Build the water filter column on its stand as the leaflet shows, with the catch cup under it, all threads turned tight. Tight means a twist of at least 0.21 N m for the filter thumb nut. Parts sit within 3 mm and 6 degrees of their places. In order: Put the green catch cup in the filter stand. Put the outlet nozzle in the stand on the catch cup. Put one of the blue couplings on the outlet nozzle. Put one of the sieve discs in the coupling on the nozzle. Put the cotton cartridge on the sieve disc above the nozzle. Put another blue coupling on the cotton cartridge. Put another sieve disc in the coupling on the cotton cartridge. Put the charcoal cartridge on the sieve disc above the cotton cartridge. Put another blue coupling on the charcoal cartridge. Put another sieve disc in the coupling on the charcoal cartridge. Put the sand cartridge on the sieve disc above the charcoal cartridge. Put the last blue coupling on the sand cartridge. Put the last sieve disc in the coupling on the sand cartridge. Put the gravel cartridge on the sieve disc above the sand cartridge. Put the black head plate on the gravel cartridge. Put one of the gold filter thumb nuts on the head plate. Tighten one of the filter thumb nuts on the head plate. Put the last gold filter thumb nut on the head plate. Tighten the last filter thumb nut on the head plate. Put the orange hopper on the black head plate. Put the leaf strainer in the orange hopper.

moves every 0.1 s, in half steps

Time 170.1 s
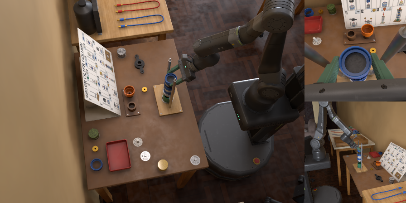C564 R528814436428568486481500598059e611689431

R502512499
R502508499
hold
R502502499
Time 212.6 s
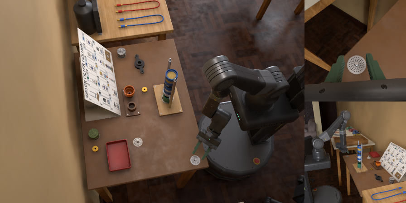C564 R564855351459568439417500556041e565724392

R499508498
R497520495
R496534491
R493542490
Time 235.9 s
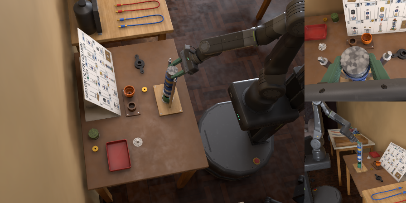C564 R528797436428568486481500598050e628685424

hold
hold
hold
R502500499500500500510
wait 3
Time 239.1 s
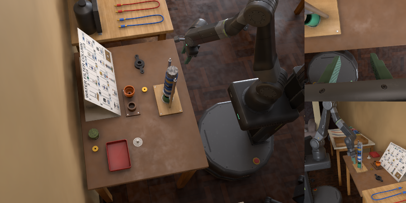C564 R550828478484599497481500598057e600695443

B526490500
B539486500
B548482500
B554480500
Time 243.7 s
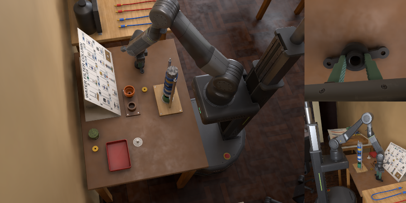C564 R489867493500600500481500598034e517725463

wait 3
R502486499
R504474498500498500500
R503470497500488500500
R501472493500478500500
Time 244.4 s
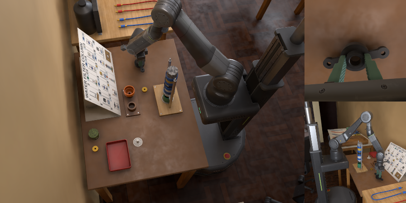C564 R490863493500600500477500597034e519722462

R504470489500470500500
R505466487500466500500
R506462484500464500500
R505462482500464500500
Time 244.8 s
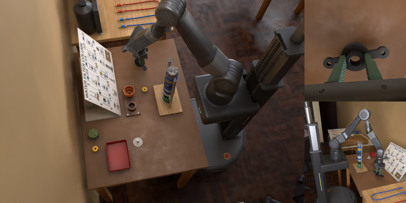C564 R490856490500600500454500589034e523717459

R505462482500464500500
R504460480500464500500
R506460480500464500500
R508460479500464500500
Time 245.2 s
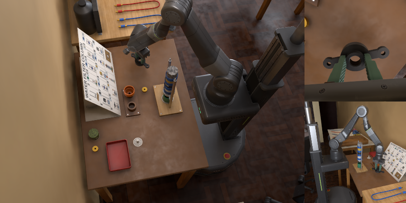C564 R491848487500600501432500573034e528710455

R506460480500464500500
R505460478500464500500
R507460477500464500500
R507458477500464500500
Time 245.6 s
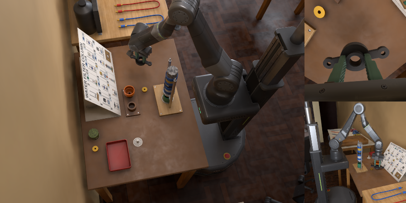C564 R492840482500600501414500552034e534705450

R508458479500464500500
R507458477499464498500
R507458477499464498500
R507458477500464500500
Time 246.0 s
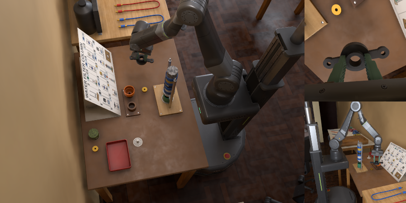C564 R493831477500600500404500526034e541699445

R509458476498464501500
R510458473498464501500
R510458473500464500500
R509458476500464500500
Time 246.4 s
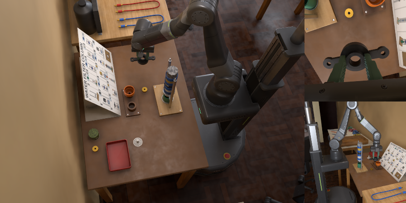C564 R495822472500600500400500499034e549694441

R509458476500464500500
R510458473500464500500
R510458473500464500500
R510458473499464498500
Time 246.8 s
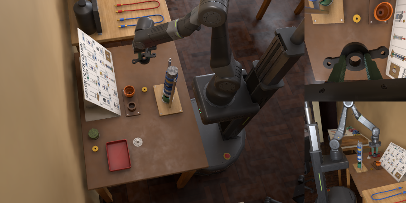C564 R497813467500600500404500472034e557690437

R512458473499464498500
R512456473500464500500
R513456472500464500500
R514458474500464500500
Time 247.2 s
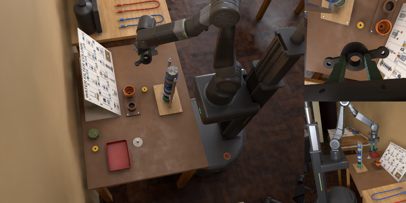C564 R499803461500600500416500446034e566687434

R513460472500462500500
R515458471500464500500
R517458470500464500500
R519460469500464500500
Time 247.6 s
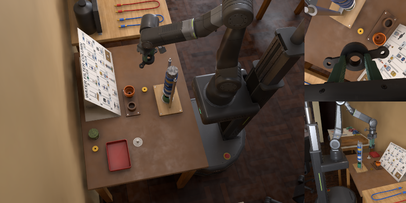C564 R502795455500600500434500425034e576685431

R521462468499464498500
R523464469499464498500
R525466469500464500500
R527470468500464500500
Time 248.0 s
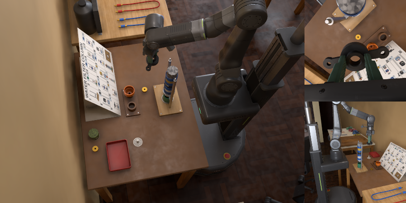C564 R507787448500600501457501410034e586684429

R531474466500464500500
R535478466500464500500
R540486466499464498500
R540492468499464498500
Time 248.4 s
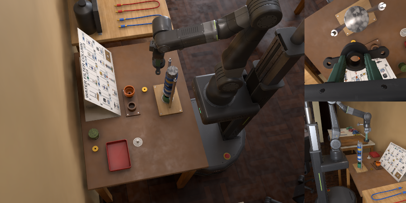C564 R514782441500600501483501401034e597684429

R538500472500468500500
R534504478498474501500
R526504484497480499500
R517502490499486498500
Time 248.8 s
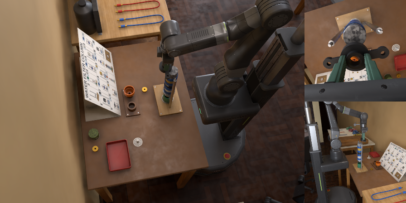C564 R522783436500600500503500400034e605684430

R508502494
hold
hold
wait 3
R498500501
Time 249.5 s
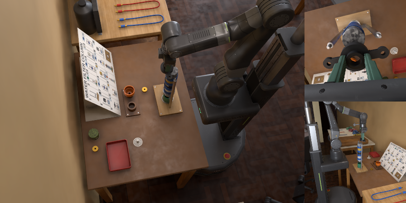C564 R523783435501600500506500400034e605684431

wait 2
R500500500
hold
R502500499
R512500501
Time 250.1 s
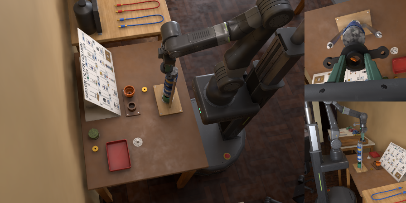C564 R522783436501600500506500400034e605684431

R522500501501500502500
R529502502
R529502502
R521504502
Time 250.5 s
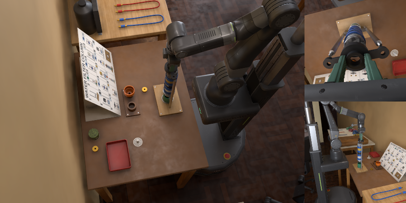C564 R528783436499600500506501400034e611685432

R513508500
R504510500
R500510500
R499512498
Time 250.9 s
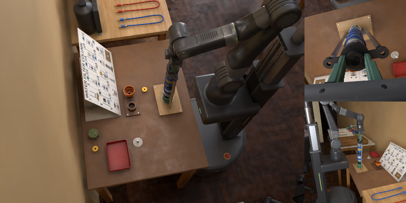C564 R530785436500600500506501400034e612685432

R500516500
R500516500
R500514500
R500512500
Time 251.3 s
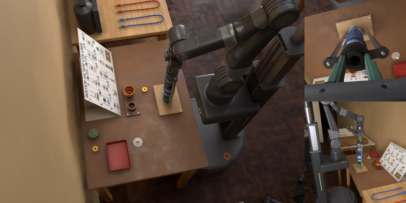C564 R530789436500600500506501400034e610685432

R500508500
hold
hold
R500502500500500500510
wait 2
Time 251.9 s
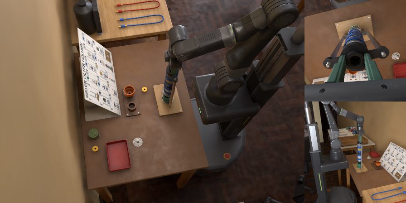C564 R530790436500600500506500400034e610685431

hold
hold
hold
R499492498
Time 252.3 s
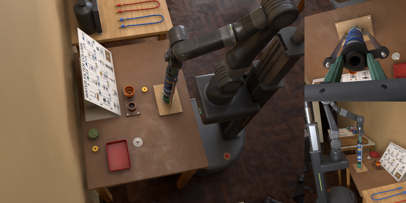C564 R530790436500600500506500400045e609685431

R499480498
R494472496500498500500
R482470490500494500500
R463478477500490500500
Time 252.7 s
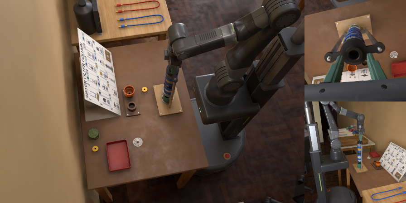C564 R528785435500600500508500400044e611685432

R440492461500488500500
R424506449500484500504
R415516444500484500500
R412524442500484500507
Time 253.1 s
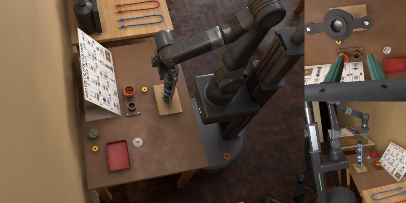C564 R513785425500600500519500402044e595684429

R413532441500484500500
R416540442498484501500
R421548444498484501500
R426554444499486503500
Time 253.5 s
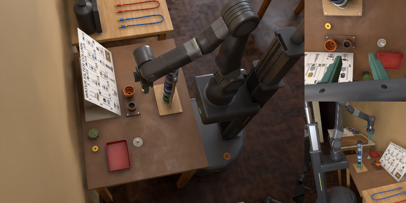C564 R495794412501600500531500405051e572686422

R428558445499486503500
R434564447498486501500
R436570448500488500500
R439572449501488502500
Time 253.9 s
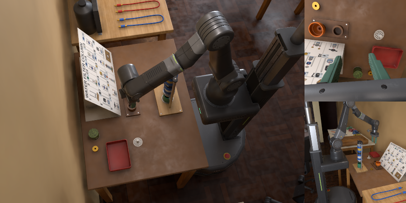C564 R480808400501600501540500408051e553693412

R442574450499488503500
R443576452498490501500
R443576452498490501500
R443576452499490503500
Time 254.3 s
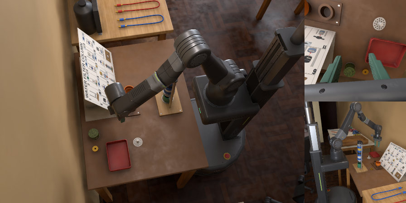C564 R467824389501600500547500412051e536705402

R443574452499490503500
R440572451498492501500
R437570450500492500500
R435566450501492502500
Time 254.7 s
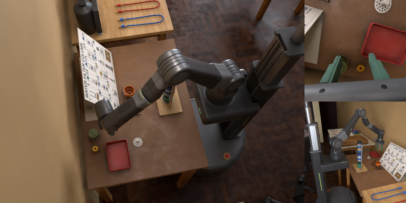C564 R453840378501600501553500415051e521721393

R433562449499494503500
R434556451498494501500
R440550455498494501500
R453538464
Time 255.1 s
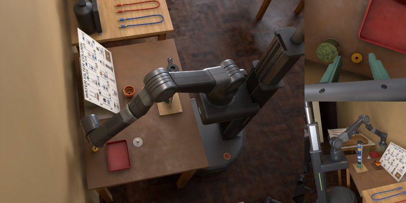C564 R439853367501600500557500418051e511739386

R468522477499498503500
R482510489
hold
R500500500500500500500
